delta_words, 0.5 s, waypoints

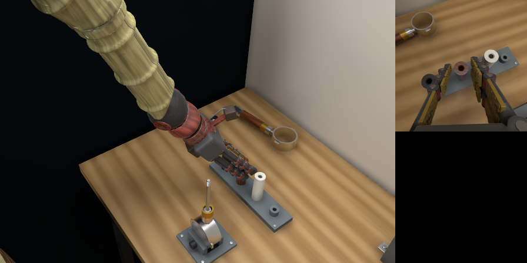R 111 725 653, 61 78 17, 27 0 -96, 40. Base. Camera 805, 0 69 73, 100 0 0

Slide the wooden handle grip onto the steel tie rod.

R down 2 close 20
